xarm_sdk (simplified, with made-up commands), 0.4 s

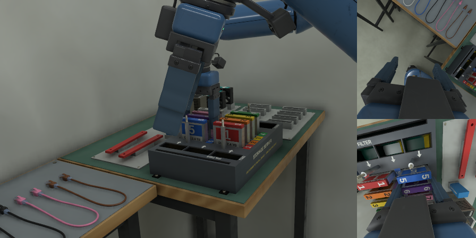R 609 1 91, 0 0 -100, 100 0 0, 70. L 421 369 237, 31 14 -94, 41 -91 0, 94. Base. Camera 181 714 352, 54 -79 -29, -83 -55 -7
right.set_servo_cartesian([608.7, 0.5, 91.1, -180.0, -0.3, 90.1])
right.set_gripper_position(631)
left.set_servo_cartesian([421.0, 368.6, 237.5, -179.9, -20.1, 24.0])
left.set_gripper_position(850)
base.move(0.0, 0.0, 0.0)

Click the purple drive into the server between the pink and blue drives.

right.set_servo_cartesian([607.5, 0.6, 89.8, -180.1, -0.3, 90.1])
right.set_gripper_position(767)
left.set_servo_cartesian([423.4, 369.0, 237.0, -179.8, -19.9, 24.0])
base.move(0.1, 0.1, 0.0)
